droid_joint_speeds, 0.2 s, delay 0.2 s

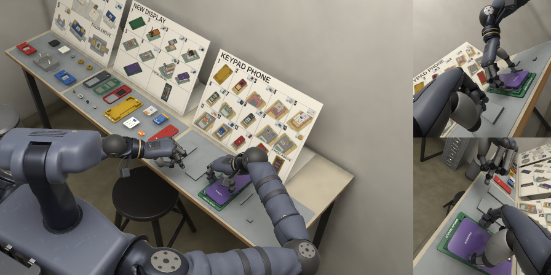R joints 69 46 -73 97 95 -60 -32, 532 -124 38, 0 1 -100, 24 97 1, 61, tips 15 9 125, 23 85 126, 6 85 125, -10 40 66, -22 39 59. L joints 39 41 -52 119 46 -34 11, 509 8 80, 34 -46 -82, -48 66 -58, 0, tips 20 -44 81, 17 -47 124, 7 -44 75, -10 -40 66, -22 -39 60. Torso joints 652. Base. Camera -264 -514 1177, 60 34 -72, 49 -87 0

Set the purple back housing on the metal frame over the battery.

[-0.06, 0.05, 0.06, -0.04, 0.07, 0.07, -0.11, 0.13, 0.000, -0.030, 0.000, 0.000, 0.035, 0.000, 0.000, 0.030, 0.000, 0.000, 0.000, 0.000, 0.000, 0.000, 0.000, 0.00, 0.00, 0.00, 0.00, 0.00, 0.00, 0.00, 1.00, 0.000, 0.000, 0.000, 0.000, 0.000, 0.000, 0.000, 0.000, 0.000, 0.000, 0.000, 0.000, 0.000, 0.000, 0.000, 0.000, 0.000, 0.000, 0.00]
